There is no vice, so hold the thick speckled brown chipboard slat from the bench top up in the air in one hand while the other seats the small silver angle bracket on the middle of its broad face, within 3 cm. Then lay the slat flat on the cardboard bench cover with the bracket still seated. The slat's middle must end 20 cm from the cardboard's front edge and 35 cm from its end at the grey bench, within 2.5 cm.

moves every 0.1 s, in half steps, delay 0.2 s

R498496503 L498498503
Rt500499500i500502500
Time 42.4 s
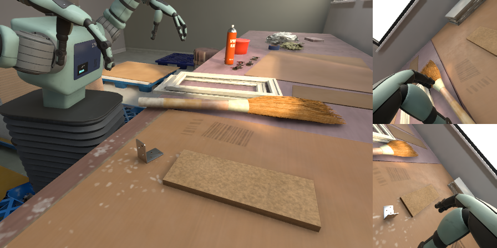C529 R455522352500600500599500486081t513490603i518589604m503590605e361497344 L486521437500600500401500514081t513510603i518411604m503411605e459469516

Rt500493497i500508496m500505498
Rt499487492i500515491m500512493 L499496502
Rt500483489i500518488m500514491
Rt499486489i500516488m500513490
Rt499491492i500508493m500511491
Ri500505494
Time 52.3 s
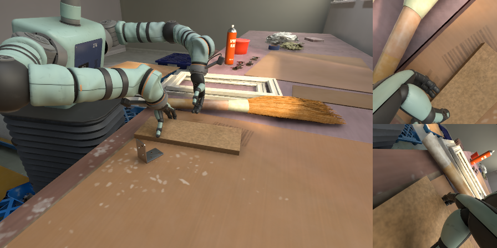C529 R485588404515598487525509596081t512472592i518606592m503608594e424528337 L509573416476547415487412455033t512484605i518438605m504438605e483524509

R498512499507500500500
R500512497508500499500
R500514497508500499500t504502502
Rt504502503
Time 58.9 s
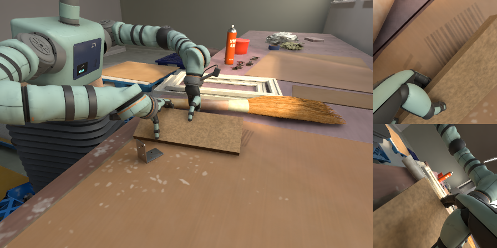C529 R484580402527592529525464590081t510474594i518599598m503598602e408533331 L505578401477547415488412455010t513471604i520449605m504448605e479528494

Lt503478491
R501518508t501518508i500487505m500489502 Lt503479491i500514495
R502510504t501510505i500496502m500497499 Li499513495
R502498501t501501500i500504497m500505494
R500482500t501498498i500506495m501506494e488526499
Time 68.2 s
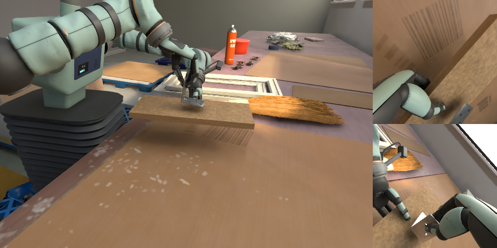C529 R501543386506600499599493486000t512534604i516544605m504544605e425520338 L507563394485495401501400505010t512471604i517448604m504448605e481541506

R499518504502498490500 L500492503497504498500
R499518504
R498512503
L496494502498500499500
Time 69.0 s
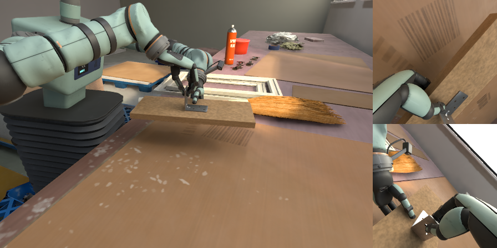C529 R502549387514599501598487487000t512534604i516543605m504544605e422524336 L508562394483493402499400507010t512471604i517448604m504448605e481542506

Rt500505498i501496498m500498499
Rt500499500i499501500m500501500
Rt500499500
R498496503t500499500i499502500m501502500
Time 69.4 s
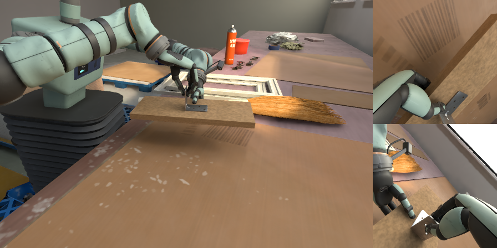C529 R502549386514599501598487487000t512533604i517543605m504544605e422524336 L508562394483494402499400507010t512471604i517448604m504448605e481542506

Rt500498500i499502500m501502500
Rt500494500i500506500m500505500
Rt501488500i501513500m500508500
Rt501484500i501518501m500518501
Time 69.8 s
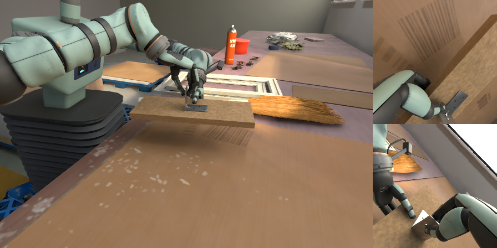C529 R502549387514599501598487487003t512531604i515546605m505546605e422524336 L508562394483494402499400507010t512471604i517448604m504448605e481542506

Rt501482500i501518500m499519500
Rt500482500i501518500m499520500
Rt500483500i501518499m499513500
R502496494501500498500t500483500i501519500m500515500
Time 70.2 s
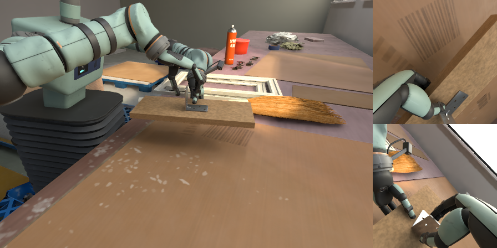C529 R502549387514599501598487487039t513513604i516565606m504565606e422524336 L508562394483493402499400507010t512471604i517448604m504448605e481542506

R507496483503500500500t501483498i501514499m500516500
R512496472507500500500t500481494i501514495m500520495
R518498464509500501500t501482491i500518491m500521491
R527504465507502500500t500482489i500520487m500518489
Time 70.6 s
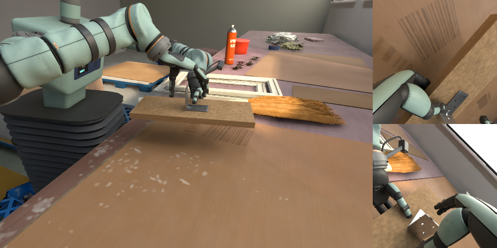C529 R503549384514599502598487487081t513492604i517586605m504585606e421525336 L508562394483493402499400507010t512471604i517448604m504448605e481542506

R533508474507502500500t498486489i500517488m500515489
R539512483t500492493i500509492
R541516490504500501500i500506494m500506495
R541518494t501498498m500503498
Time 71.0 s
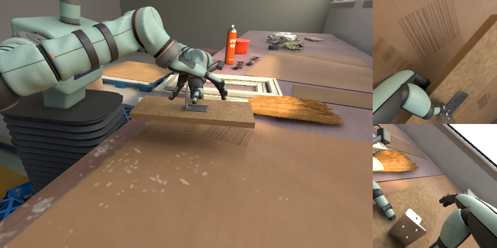C529 R510551377513599509598489485081t512471592i518605594m504606594e420527335 L508562394483494402499400507010t512471604i517448604m504448605e481542506

R539518496503502500500i500502498
R533518499503502500500
R526520501503500500500
R515520506501500498500
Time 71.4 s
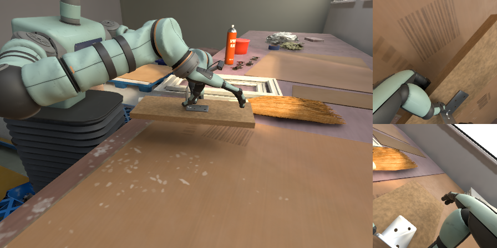C529 R519556375512599511598490485081t513469589i518610590m504610591e426531338 L508562394483493402499400507010t512471604i517448604m504448605e481542506

R504516508
R498516506501500498500 L497502505500500500500
R498520503503500500500 L495514504503500500500
R496536502506500499500 L496530502503500500500
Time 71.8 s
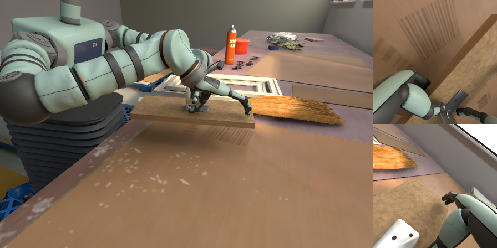C529 R523561375512598513598490485081t513469589i518610590m504610591e429535340 L508563394483494402499400507010t512471604i517448604m504448605e481542506

R496550502506500499500t499500500 L496542502506500499500
R496552499508500499500 L496542502510500500500
R497546498512500496500 L496534502511500498500
R496534499514500498500 L494522501511500498500
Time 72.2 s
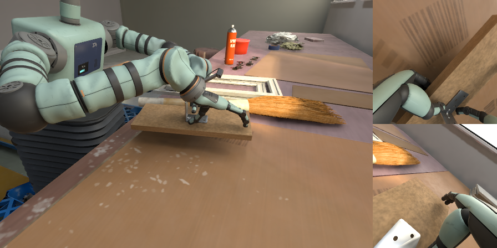C529 R523570376512598517598491484081t513469589i518610590m504610591e428539340 L508571395482498402498400502010t512471604i517449604m504448605e481544505

R496522499513500499500t499501500 L496512502511500498500
R496516499511500498500 L496506502511500498500
R497514498510500497500t500501500 L497502500511500498500
R498512499511500498500t501500500 L496502499510500500500
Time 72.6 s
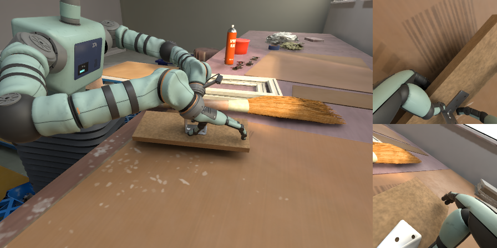C529 R522578375513595527598491483081t512469589i518610590m504610591e425544339 L508577394482508402497400493010t512471604i517449604m504448605e480543502

R498510499511500498500 L496500499508500499500
R497510500510502497500 L496502502508500499500
R497510500508502499500 L496502502508500499500
R497510500507500500500 L496500499506500499500
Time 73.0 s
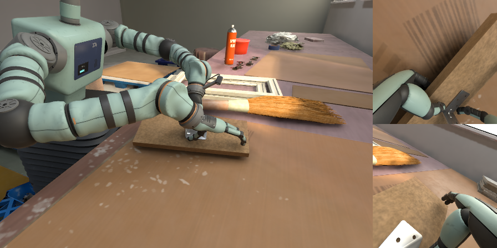C529 R522581374515593534598491483081t512469589i518610590m504610591e423547339 L508579394482516403496401484010t512471604i517449604m504448605e480541499

R497508500506500499500 L496500499506500499500t501480492i501513496m500508497
R496508502 L496496502508498499500t500491498i501505499m500504499
R498508503 L498490503510498500500t500501500i499500500m500499500
R499506504497500500500 L498490503513500499500i498499500m500499500
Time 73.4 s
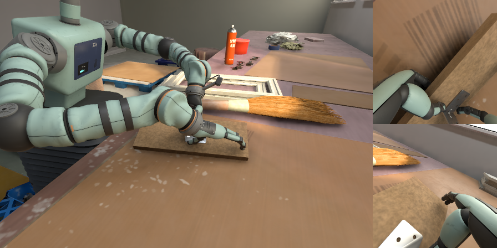C529 R522584374515591539598491482081t513469589i518610590m504610591e422549338 L507581393483522404495403478011t512472604i518448605m504448605e479539496

R498506506493500500500t500500501 L498492506517500497500t500502499i499499499m500499499
R498506506491500499500 L499494509519500497500t500503500i500500499m500500499
R498504506490500498500 L500498514521500495500t500506500i500499499m500499499
R498504506488500499500t496501501 L501498520521500495500t500506501i500498500m500499499
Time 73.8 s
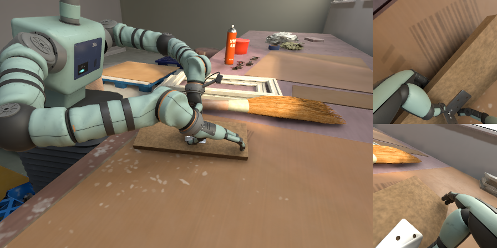C529 R522585374514592537598492482081t515468588i518610590m504610591e422549339 L507580394483533407494406467017t512473604i517443605m504443606e478534493

R498502506488500499500t496501501 L502496526519500497500i501498500
R498502506487500498500 L503496527517500497500i501499500m500501498
R499502504490500498500t494501501 L502496526514500498500t501501500m500502498
R498502503492500497500t493501501 L502496526511500498500m500503498
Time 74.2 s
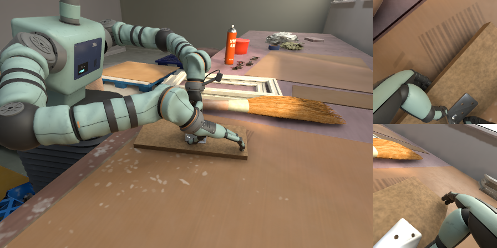C529 R522586375513595530598492483081t517468588i518610590m504610591e424549339 L508581398485547413492412454027t512479605i517438605m504439606e478530490

R498502503492500497500t492501501 L501496523508500499500m500503499
R498504503492500497500t492502501 L501496520506500499500m500504499
R498504503492500497500t491502501 L500496517
R499504504491500499500 L501494516m499505499
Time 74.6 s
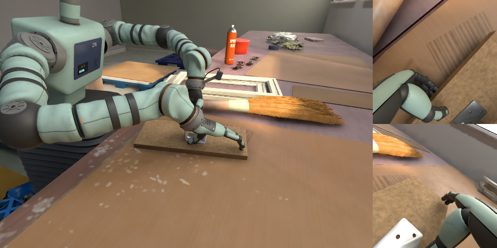C529 R522586375512596525598492483081t516468588i518610590m504610591e425549340 L509582402485554417490416447028t513479605i518438605m504439605e478527491

R499506504487500498500t492502501 L500494514i500501500
R499504504487500498500 L500496514i500502500m500501500
R500504503488498499500t495501502 L500498514i500503500m500498501
R500504503491498499500 L502496518
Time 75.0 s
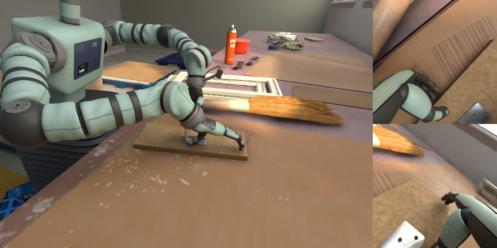C529 R522586376511598518598492483081t511469588i518610590m504610591e426549341 L509581405485554417490416447025t513479605i518439605m503444605e479526494

R499504502492500497500t497501502 L501492523
Rt497502501 L500492517
Rt498502501 L500494507
hold
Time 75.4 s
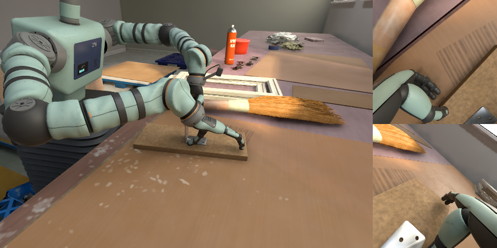C529 R522586376510599513598492484081t511468589i518610590m504610591e428548341 L510581409485554417490416447025t513479605i518442605m503442605e481525498

Rt497502502
Rt498502502
hold
hold
Rt499502502 L502498501
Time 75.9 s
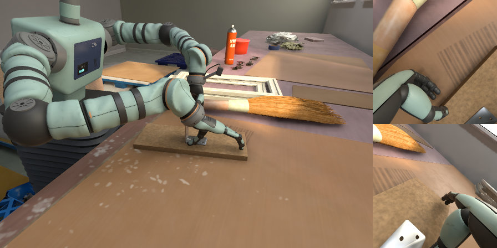C529 R522586376510599512598492484081t511469589i518610590m504610591e428548341 L510581409485554417490416447025t513479605i518442605m503442605e481525498

hold
hold
R499492502t500502502 L499492512t500502500i500499500m500499500
R499474502498498496500 L501484523t500507500i500493500m500493500
R495446504496494495500 L505474535t500510500i500490500m500490500
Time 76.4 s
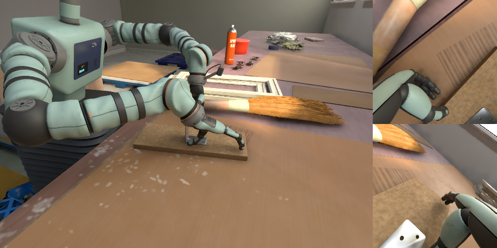C529 R522586376510599512598492484081t511469589i518610590m504610591e428548341 L510581409485554417490416447025t513479605i518442605m503442605e481525498

R490424508495488497500t501499500 L506464548i500492500
R483420510494482498500t501499499 L506458558
R482428512494476498500 L505458562
R482450512494474498500t501499499 L506460558
